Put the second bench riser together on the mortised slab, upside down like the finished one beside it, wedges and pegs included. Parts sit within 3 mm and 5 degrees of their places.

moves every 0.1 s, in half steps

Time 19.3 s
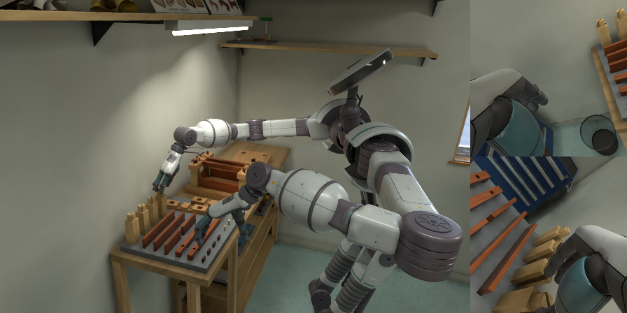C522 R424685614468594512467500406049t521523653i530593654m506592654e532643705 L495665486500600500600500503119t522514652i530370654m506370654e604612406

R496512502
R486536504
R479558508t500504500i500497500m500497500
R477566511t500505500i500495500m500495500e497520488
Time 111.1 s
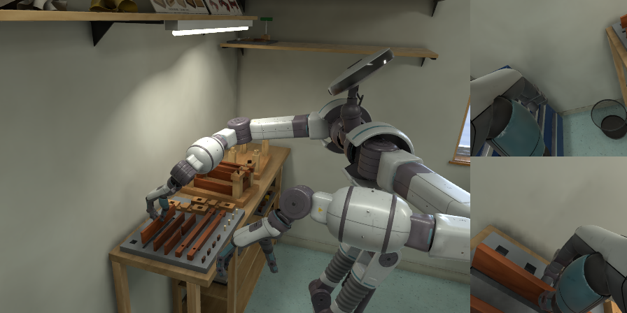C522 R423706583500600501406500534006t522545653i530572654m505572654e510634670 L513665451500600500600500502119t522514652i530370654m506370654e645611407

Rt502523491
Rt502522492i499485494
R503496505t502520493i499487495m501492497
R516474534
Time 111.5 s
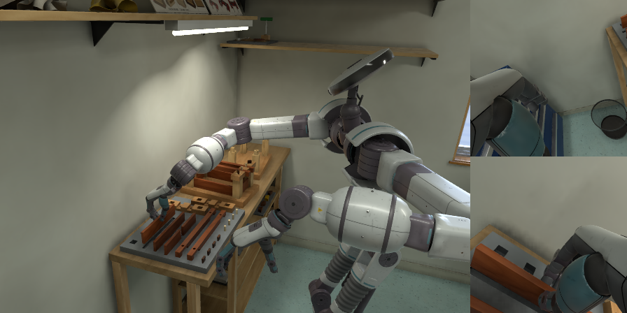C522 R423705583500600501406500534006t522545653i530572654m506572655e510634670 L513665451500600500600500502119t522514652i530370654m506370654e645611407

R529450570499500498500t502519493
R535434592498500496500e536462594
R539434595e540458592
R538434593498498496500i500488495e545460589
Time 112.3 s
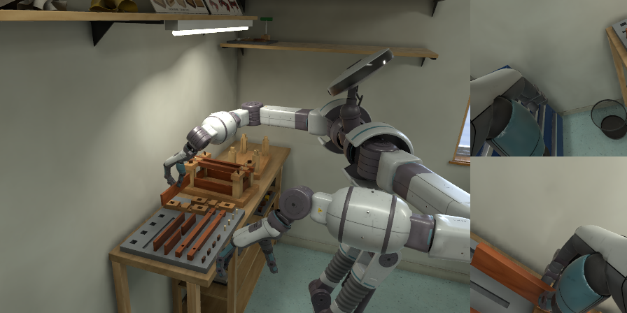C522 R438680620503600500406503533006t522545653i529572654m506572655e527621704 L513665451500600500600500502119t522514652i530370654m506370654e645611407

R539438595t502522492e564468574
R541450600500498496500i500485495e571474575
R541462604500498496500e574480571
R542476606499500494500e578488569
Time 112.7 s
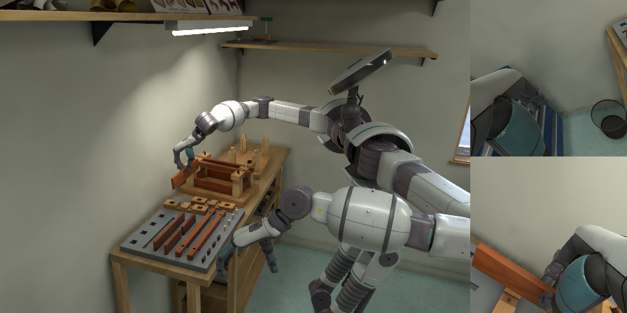C522 R447670640505600499406505533006t522545653i529572654m506572654e541615720 L513665451500600500600500502119t522514652i530370654m506370654e645611407

R542486606499500494500e582492565
R543496608t501520493i500486495e587496562
R543498608498498496500e590494559
R546502609497498495500t501519493i500487495e590496554
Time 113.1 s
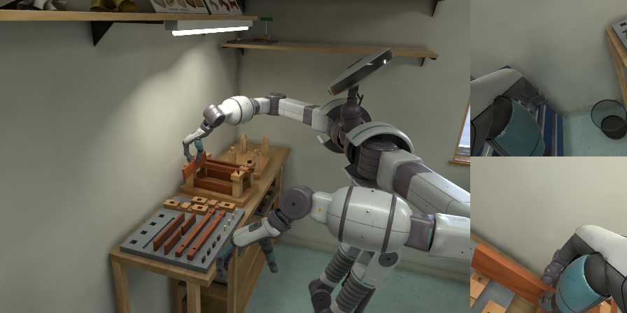C522 R456670662509600498406509532006t522545653i530572654m506572654e559614733 L513665451500600500600500502119t522514652i530370654m506370654e645611407

R543500608e590496548
R543498608498500496500i499488495e589496542
R543500608500500496500e589496537
R544502610500500496500e586496532
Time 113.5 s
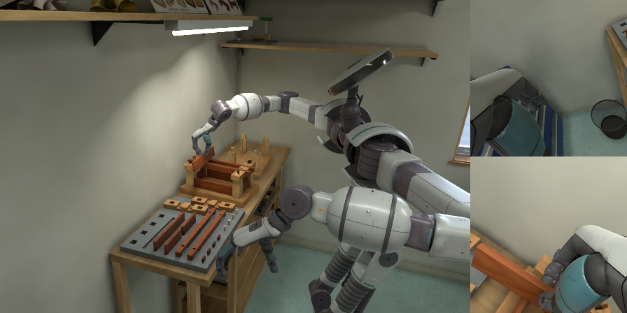C522 R465670685511599497406512531006t522545653i529572654m506571654e578613742 L513665451500600500600500502119t522514652i530370654m506370654e645611407

R543500608500500496500e587494529
R543500608498498496500t502521493i500486495
R545498607498498496500
R546500609498500496500
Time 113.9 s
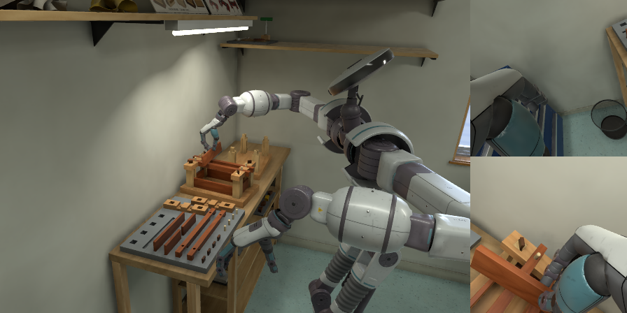C522 R473670704514599496406514530006t522545653i530572654m506571654e595612747 L513665451500600500600500502119t522514652i530370654m506370654e645611407

R546498609500500496500
R543498608
R543500608501500497500
R543500608498500496500t501520493i500488495
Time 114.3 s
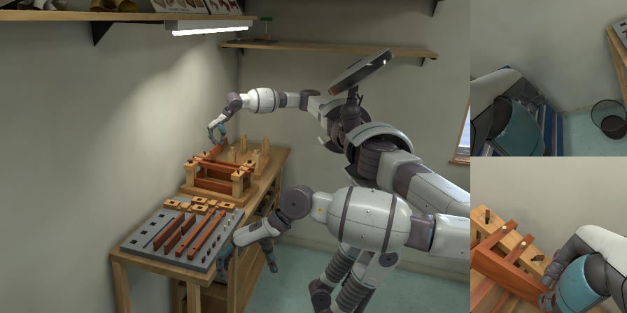C522 R483670729516599496406517530006t522545653i530572654m506571654e610611750 L513665451500600500600500502119t522514652i530370654m506370654e645611407

R545498607
R545498607501500497500
R545500607501498497500
R543500608500498496500e538500502
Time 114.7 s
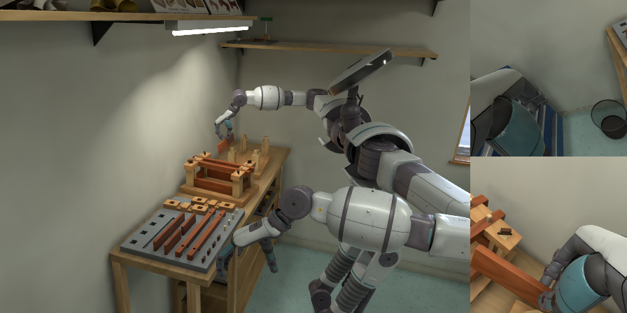C522 R492670751519598495406519528006t522545653i530571654m506571654e620610750 L513665451500600500600500502119t522514652i530370654m506370654e645611407

R544500610e533504500
R543500608501500497500
R545500607500500496500
R545498607
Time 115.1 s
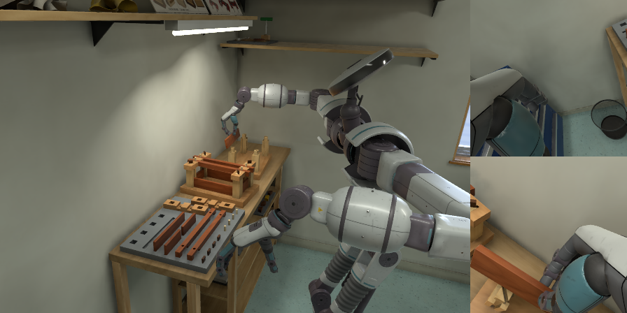C522 R501670774521598495406522528006t522545653i530571654m506571654e626610750 L513665451500600500600500502119t522514652i530370654m506370654e645611407

R543502604501500497500
R539510590501500497500
R528518568
R516518539
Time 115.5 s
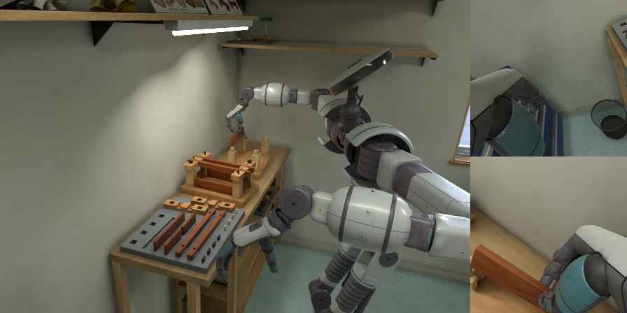C522 R508672791522597494407523528006t522545653i530571654m506571654e627610750 L513665451500600500600500502119t522514652i530370654m506370654e645611407

R504512513
Rt502521493i499487496
hold
hold
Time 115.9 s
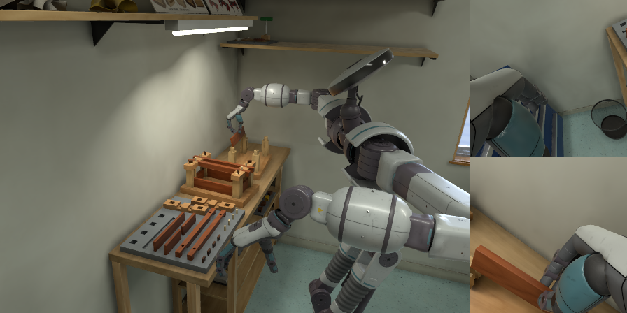C522 R508673791522597495407523528006t522545653i530572655m506571654e627610750 L513665451500600500600500502119t522514652i530370654m506370654e645611407

hold
R501496502498496496500t501518493i500489495m500494497
R499492503495494494500t501517494i500489496
Rt501516494i500490496
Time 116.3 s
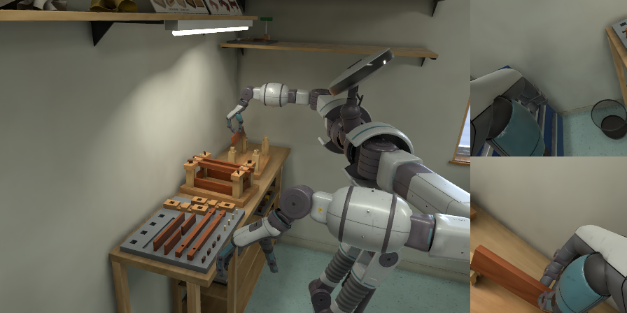C522 R509673792524597494407525526007t522545653i530572654m506572654e625610750 L513665451500600500600500502119t522514652i530370654m506370654e645611407

Rt501518494i499489496
R499498498t501519493i499488495m501493497
Rt502521493i499487495
hold
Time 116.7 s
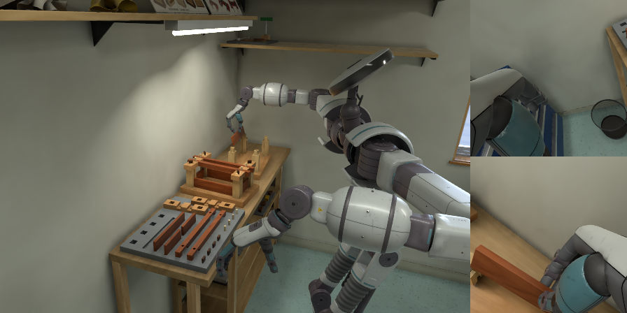C522 R509672792525597493407526525006t522545653i529572654m506572654e625610750 L513665451500600500600500502119t522514652i530370654m506370654e645611407

Rt502522492i500486495m500492497
R500502500
R500506500
R501510502t502521492i500487495
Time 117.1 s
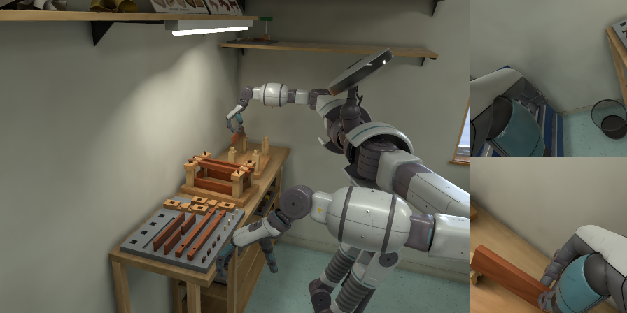C522 R508673792525597493407526525006t522545653i530572654m506572654e625610750 L513665451500600500600500502119t522514652i530370654m506370654e645611407

R500516500t502520493m501493497
R500524500
R500534500
R500532500
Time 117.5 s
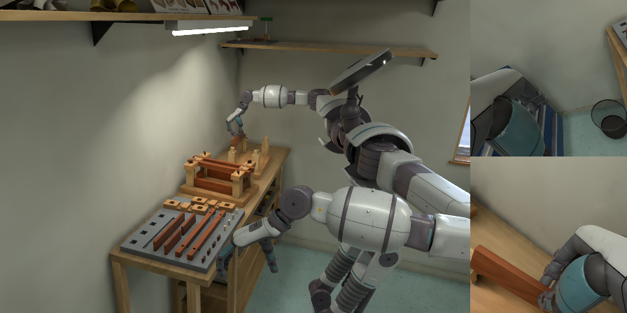C522 R509679792525597493407526525006t522545653i530571654m506572655e624610750 L513665451500600500600500502119t522514652i530370654m506370654e645611407

R500522500t501519494i499488496
R498510501
R494504501499500503500
R498502501503500510500e520504499
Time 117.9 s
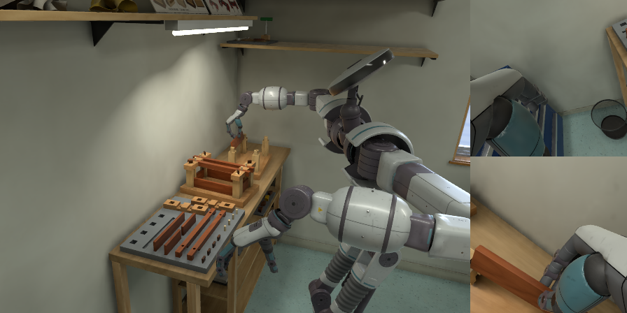C522 R508681792524597493406525525007t522545653i530572654m506572655e624610750 L513665451500600500600500502119t522514652i530370654m506370654e645611407

R513502498507500523500t501517494i500489496m500493497
R524504495511500532500t501516494i500490496m500494497
R531506492511500537500t501515494
R525506492508500531500t501515495i499491497
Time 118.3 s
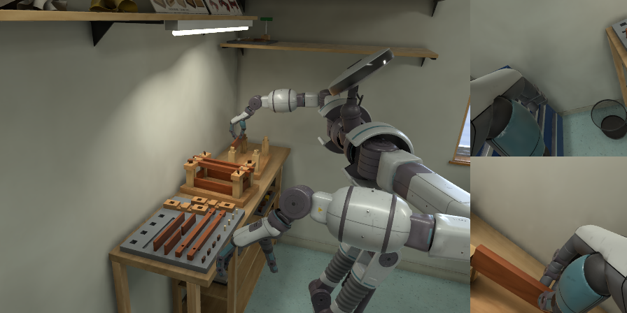C522 R511682791502600500403502526007t522544653i530572654m506571654e638610749 L514665451500600500600500502119t522514652i530370654m506370654e645611407

R513504496t501518494i499489496m500494497
Rt502522492i499487495m500492497
Ri500486495
Rt502522492
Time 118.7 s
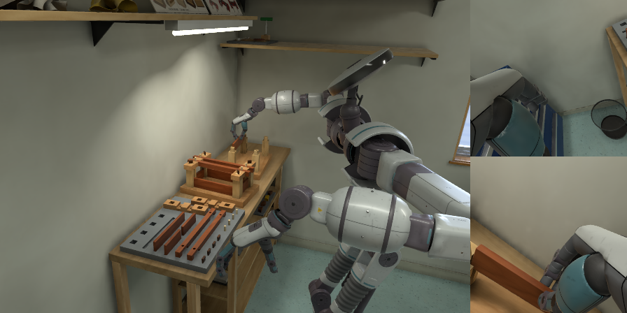C522 R512683791498600501403498526006t522545653i530572654m506571654e643609748 L513665451500600500600500502119t522514652i530370654m506370654e645611407

hold
hold
R503496501t502521493i499487495
hold
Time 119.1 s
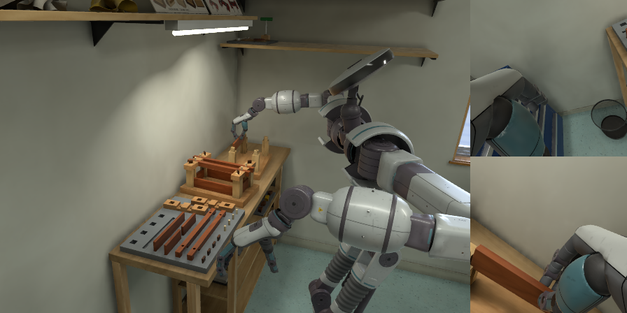C522 R512683791498600501403498526006t522545653i530571654m506571655e643609748 L513665451500600500600500502119t522514652i530370654m506370654e645611407

hold
Rt501519493i499488496m501493497
R502500499
R502504499t501518494i500489496m500494497
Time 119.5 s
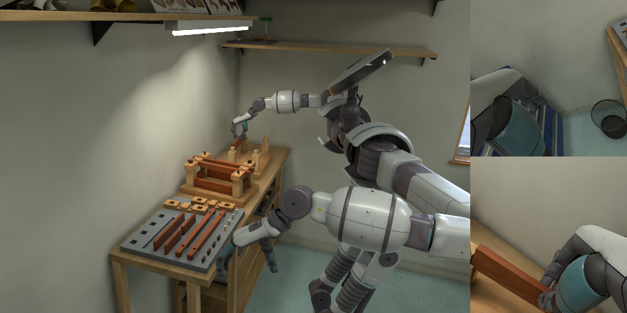C522 R512683791498600501403498526006t522545653i529572654m506571655e643609748 L513665451500600500600500502119t522514652i530370654m506370654e645611407

R502524499e498508501
R500548500501500497500t501517494e492512502
R498568501e486508502
R498578501i499490496
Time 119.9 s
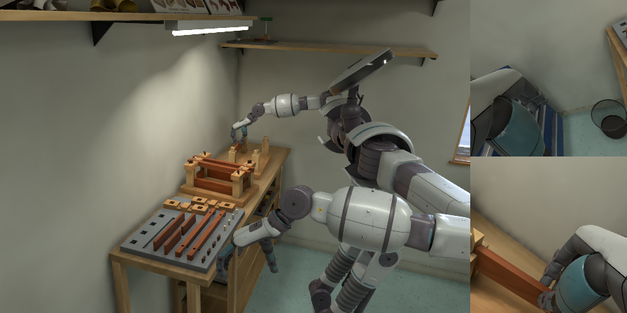C522 R512693791499600501403499526007t522544653i530571654m505571654e642611748 L513665451500600500600500502119t522514652i530370654m506370654e645611407

R501582502
R502578499t501518494i499489496
R502558499
R503534501t501515495i500491497m501495498
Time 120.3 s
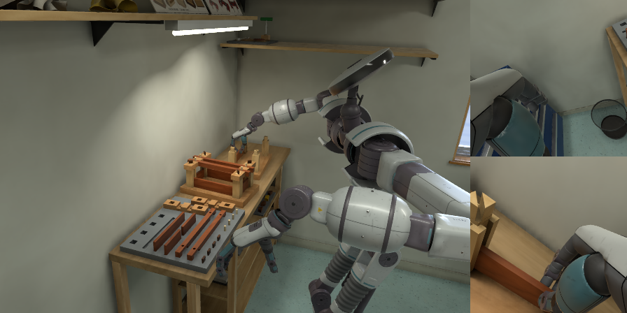C522 R512707791499600501403499526007t522545653i529572654m505571654e637611749 L513665451500600500600500502119t522514652i530370654m506370654e645611407

Rt500505499i500497499m500498499
R502498499t500499500i500501500m500501500
hold
Rt500499500
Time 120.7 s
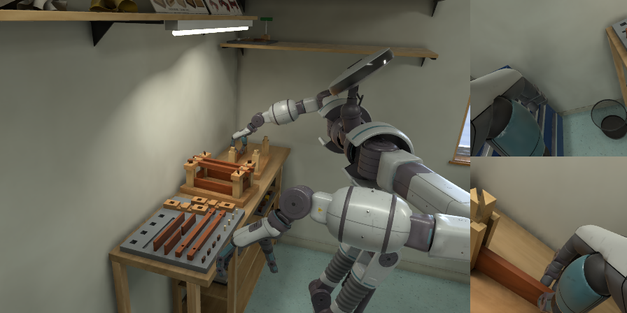C522 R512708791499600501403499526010t521543653i529574655m505573655e637611749 L513665451500600500600500502119t522514652i530370654m506370654e645611407

Rt500499500i500501500m500501500
R500498500t500497500i500503500m500503500
Rt500494500i500506500m500507500
Rm500505500
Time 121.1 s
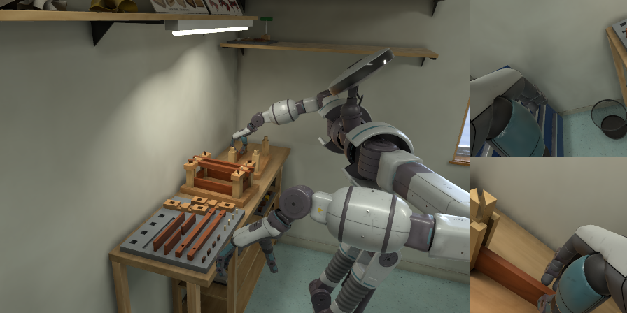C522 R512707791499600501403499526019t521539653i529578655m505578655e637611749 L513665451500600500600500502119t522514652i530370654m506370654e645611407

R498500501i500503500
Rt500499500
hold
hold
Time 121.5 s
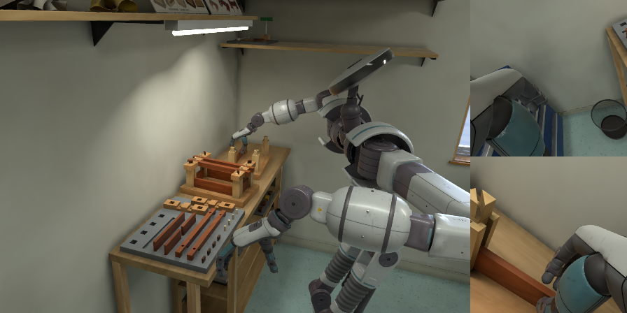C522 R512707791499600501403499526022t521537653i529580655m505579655e637611749 L513665451500600500600500502119t522514652i530370654m506370654e645611407

R498468496
R497438488
R486422462
R478428435e521500497
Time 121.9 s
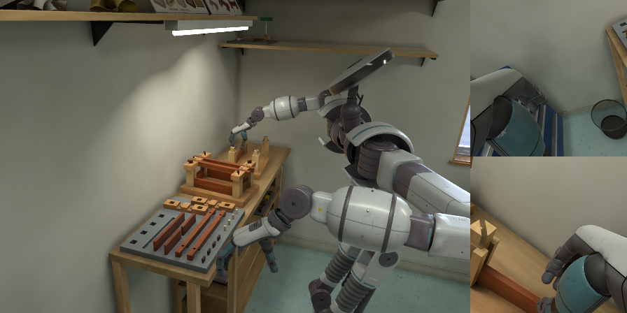C522 R510696786499600501403499526022t521537653i529580655m505579655e640610749 L513665451500600500600500502119t522514652i530370654m506370654e645611407

R468432415499500498500
R465436408
R464442406
R464440406498502501500
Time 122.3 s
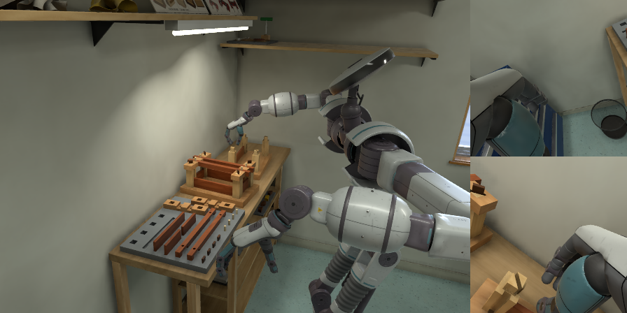C522 R504684769500600501403499526022t521537653i529580655m505579655e641610748 L513665451500600500600500502119t522514652i530370654m506370654e645611407

R465438408
R467438407e475506503
R464440406
R463444405499500498500
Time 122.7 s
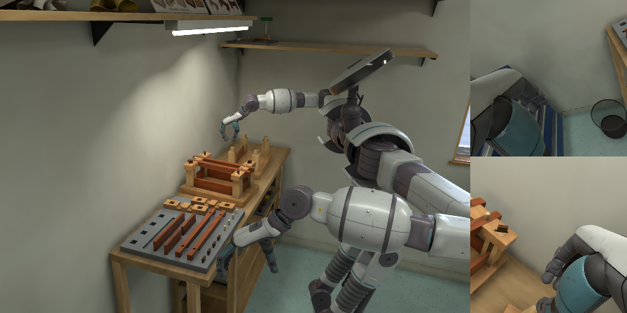C522 R496670748499600501404499527022t521537653i529580655m505579655e637610749 L513665451500600500600500502119t522514652i530370654m506370654e645611407

R463452400
R461464395
R460478393498502501500
R461486390
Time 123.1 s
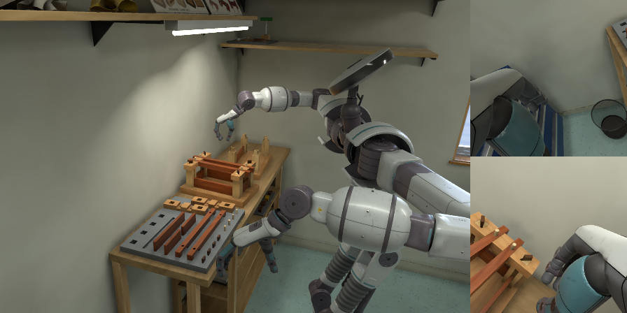C522 R489663726499600501404499528022t521537653i529580655m505579655e627610750 L513665451500600500600500502119t522514652i530370654m506370654e645611407

R461494390
R460498388
R460500388
R460500388500502500500
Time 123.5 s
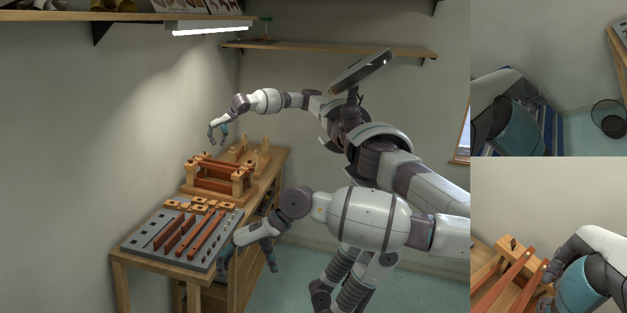C522 R481662704499600501404499529022t521537653i529580655m505579655e611611750 L513665451500600500600500502119t522514652i530370654m506370654e645611407

R461500390
R461498390e401502483
R461498390
R460498388500502500500
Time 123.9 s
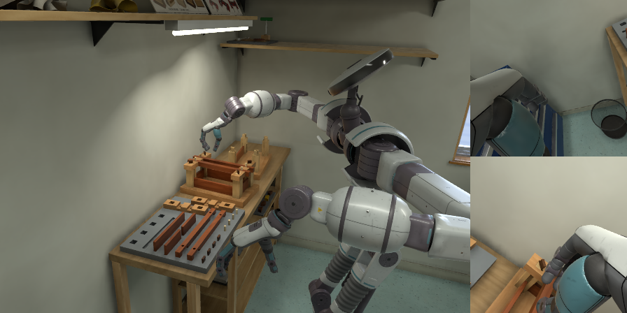C522 R473662681499600501405499530022t521537653i529580655m505579655e591612747 L513665451500600500600500502119t522514652i530370654m506370654e645611407

R460502388
R460502388
R461502390e393500453
R461500390e395498448
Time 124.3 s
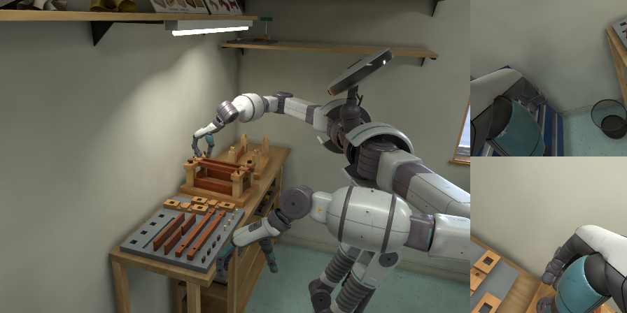C522 R465662661499600501405499531022t521537653i529580655m505579655e569613738 L513665451500600500600500502119t522514652i530370654m506370654e645611407

R461500390500502500500e397498443
R461504390e399504437
R461512395e405506435
R463522400499500498500e413510435
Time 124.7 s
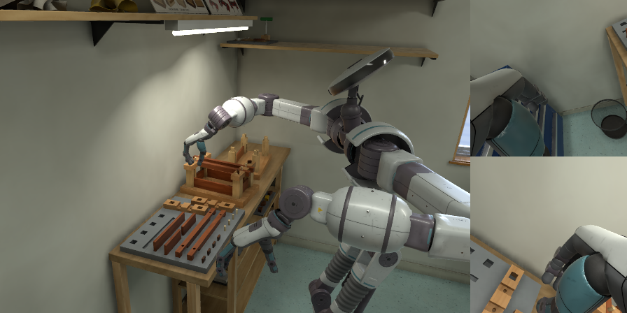C522 R456664636500600501405500532022t521537653i529580655m505579655e548613726 L513665451500600500600500502119t522514652i530370654m506370654e645611407

R467532407e423514437
R469538413e432518437
R473552420e440524440
R474554426499502503500e447526441
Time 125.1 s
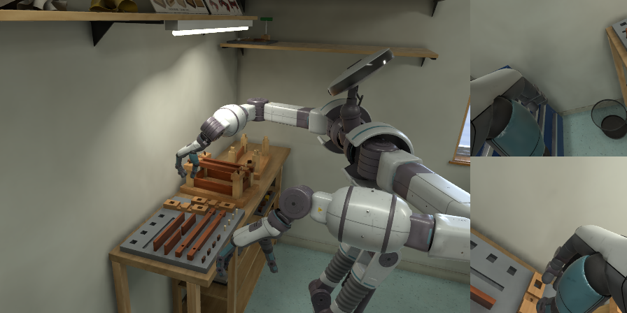C522 R450673619500600501405500532022t521537653i529580655m505579655e534617712 L513665451500600500600500502119t522514652i530370654m506370654e645611407

R473556429
R474556428
R474558428500500500500
R474558428e458528436
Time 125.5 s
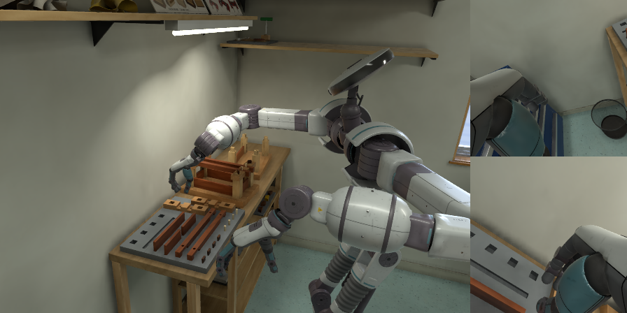C522 R445684604500600501406500533022t521537653i529580655m505579655e524623700 L513665451500600500600500502119t522514652i530370654m506370654e645611407

R474558428e460526435
R475556430498502501500e464528433
R475558430e467534431
R475556430e469532431
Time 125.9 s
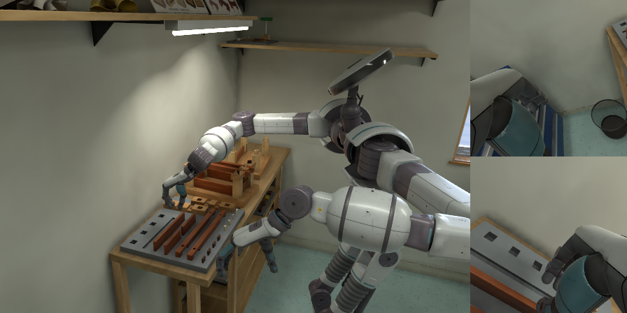C522 R439696589501600500406501534022t521537653i529580655m505579655e516629685 L513665451500600500600500502119t522514652i530370654m506370654e645611407

R474558428e472532427
R477556433e476532432
R484532457
hold
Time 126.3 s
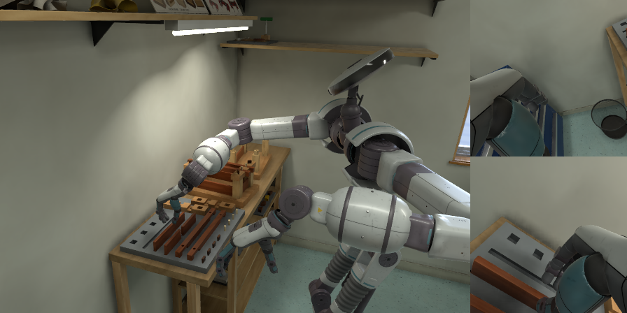C522 R435705578501600500406500534022t521537653i529580655m505579655e511635672 L513665450500600500600500502119t522514652i530370654m506370654e645611407

hold
R502498504
hold
hold
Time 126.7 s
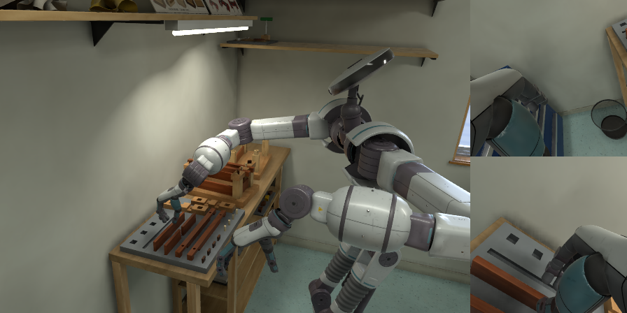C522 R436705578500600500406500534022t521537653i529580655m505579655e511635672 L513665451500600500600500502119t522514652i530370654m506370654e645611407

R499502498
hold
hold
hold
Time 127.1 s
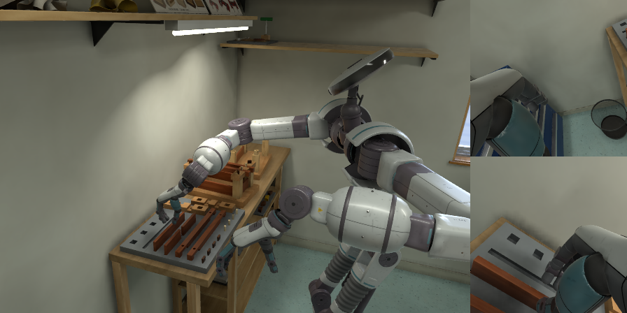C522 R435705578500600500406500534022t521537653i529580655m505579655e511635672 L513665451500600500600500502119t522514652i530370654m506370654e645611407

R500516500
R500534500500502500500t500502500i501498500m500498500
R500544500t500506500i501495500m500494500
R497538499i500495500
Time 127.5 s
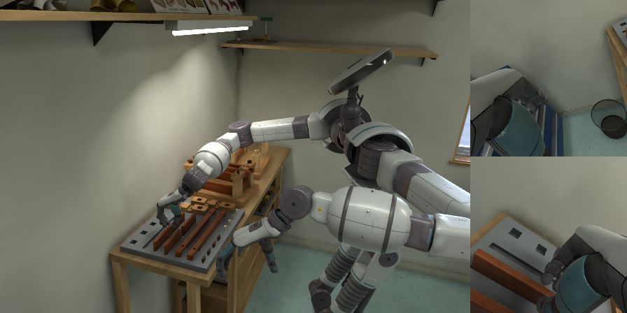C522 R435711578500600500406500534016t521540653i530576655m505576655e512639671 L513665451500600500600500502119t522514652i530370654m506370654e645611407

R500526500t500505500i500495500m500494500
R500512500t500505500i500495500m500495500
R500502500t500501500i500499500m500499500
Rt501512496i500494497m501496497
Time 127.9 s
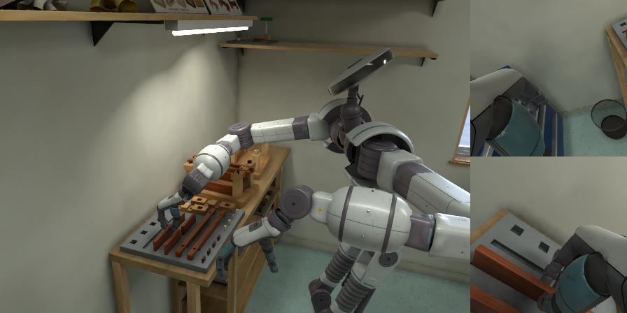C522 R435714578500600500406500534010t521543654i530573655m505573655e512640671 L513665451500600500600500502119t522514652i530370654m506370654e645611407

Rt502522492i499488495m501493496
Rt503524491i499486495m501492496
Rt503525490i499484494m500490496
Rt503525489
